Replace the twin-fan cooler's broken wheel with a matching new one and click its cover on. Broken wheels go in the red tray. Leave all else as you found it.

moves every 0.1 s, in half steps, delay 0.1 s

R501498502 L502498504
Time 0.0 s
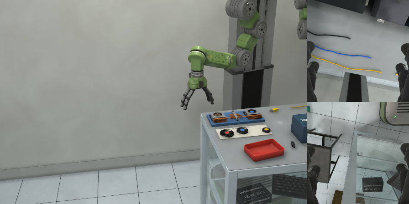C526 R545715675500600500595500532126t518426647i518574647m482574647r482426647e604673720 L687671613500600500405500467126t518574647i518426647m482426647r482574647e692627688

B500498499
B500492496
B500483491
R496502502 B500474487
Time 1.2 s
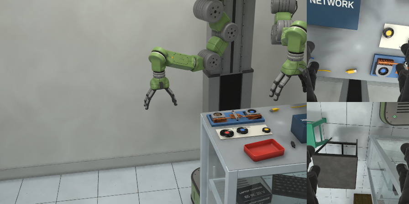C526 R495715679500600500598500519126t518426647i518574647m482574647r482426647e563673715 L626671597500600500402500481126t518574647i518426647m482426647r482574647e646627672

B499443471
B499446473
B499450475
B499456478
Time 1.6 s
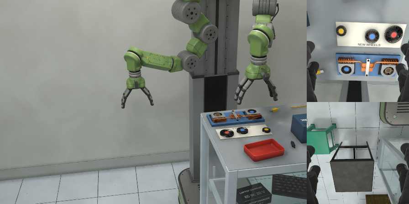C526 R466716684500600500599500510126t518426647i518574647m482574647r482426647e537673715 L590671592500600500401500490126t518574647i518426647m482426647r482574647e616627665

B500463481
B500470485
B500478489
B500487493
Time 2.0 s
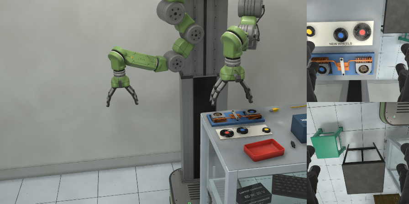C526 R448716689500600500600500505126t518426647i518574647m482574647r482426647e519673716 L568671591500600500400500495126t518574647i518426647m482426647r482574647e595627661

B500495497
hold
hold
hold
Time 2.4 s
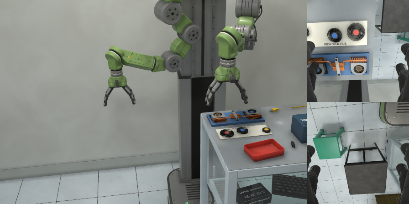C526 R446715690500600500600500504126t518426647i518574647m482574647r482426647e516673717 L565671590500600500400500496126t518574647i518426647m482426647r482574647e591627661

hold
hold
hold
hold
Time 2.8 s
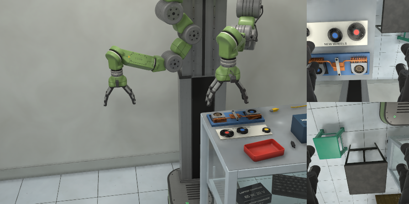C526 R446716690500600500600500504126t518426647i518574647m482574647r482426647e515673716 L565671590500600500400500496126t518574647i518426647m482426647r482574647e591627661

hold
hold
hold
hold
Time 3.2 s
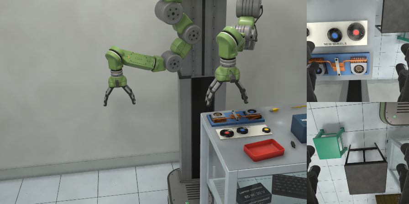C526 R446715690500600500600500504126t518426647i518574647m482574647r482426647e515673716 L565671590500600500400500496126t518574647i518426647m482426647r482574647e591627661

hold
R511496483t500501500i500499500m500499500r500501500 L514506514t500499500i500501500m500501500r500499500
R527492462t500507500i500494500m500494500r500506500e501510501 L532514527500498500500t500493500i500507500m500507500r500493500e508508511
R541486442t500512500i500488500m500488500r500512500 L549522538t500488500i500512500m500512500r500488500
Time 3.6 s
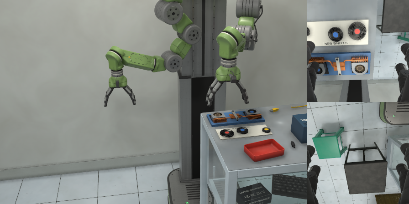C526 R447715687500600500600500504126t518427647i518573647m482573647r482427647e515673716 L566672592500600500400500495126t518573647i518427647m482427647r482573647e591627662

R550482428t500511500i500489500m500489500r500511500 L562528545499498501500t500489500i500511500m500511500r500489500
R555480417t500509499i500489499m500489499r500511499 L571532554500498500500t500491500i500511500m500511500r500489500
R560482410t500506500i500489500m500489500r500511500 L575536558501496499500t500494500i500511500m500511500r500489500
R560482407t500505500i500489500m500489500r500511500 L573538560501496499500t500495500i500511500m500511500r500489500
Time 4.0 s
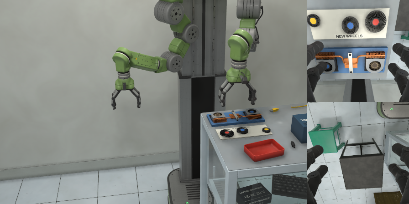C526 R458712671499600501600501504102t518441647i518558647m482558647r482442647e515674717 L579678602500600500400500494103t518560647i518441647m482441647r482559647e599634672

R560482407t500505500i500488500m500488500r500512500e480484477 L575538558500496500500t500495500i500511500m500511500r500489500
R561480408t500507500i500489500m500489500r500511500 L575538558t500493500i500511500m500511500r500489500
R567478411t500508500i500491500m500491500r500509500e486470469 L575538558501496499500t500492500i500511500m500511500r500489500e528580545
R572480417t500509500i500495500m500495500r500505500e490468467 L566536552t500492500i500512500m500512500r500488500e523574540
